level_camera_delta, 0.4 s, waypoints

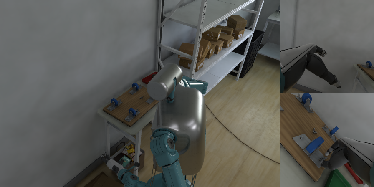R 145 1259 1580, 0 100 0, -87 0 48, 13, tips 15 27 124, 15 67 126, 7 43 74. L -152 1154 835, -12 47 88, 91 40 -9, 96, tips 15 12 123, 21 -106 124, 4 -106 125. Base. Camera 1316, 0 63 78, 100 0 0

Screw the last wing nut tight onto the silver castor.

R480480520500515500499t500500500i500499500m499500500 L500500500 B500501500
